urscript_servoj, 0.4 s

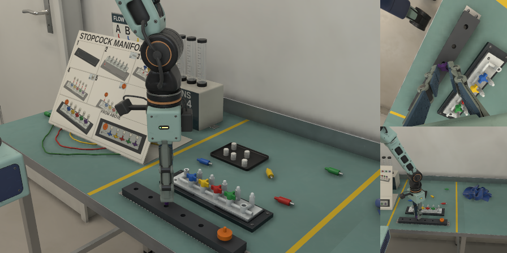R joints 12 28 -24 130 25 26 -10, 334 -199 64, 0 0 -100, 72 69 0, 21. Torso joints 347. Base. Camera -179 -740 520, 67 62 -40, 68 -73 -1
servoj([0.2109, 0.4962, -0.4130, 2.2629, 0.4363, 0.4598, -0.1693])
rq_move(216)
set_torso([0.347])
set_base([0.000, 0.000, 0.0000])

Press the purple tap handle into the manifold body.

servoj([0.1238, 0.5770, -0.6048, 2.0534, 0.5093, 0.6698, 0.3232])
rq_move(254)
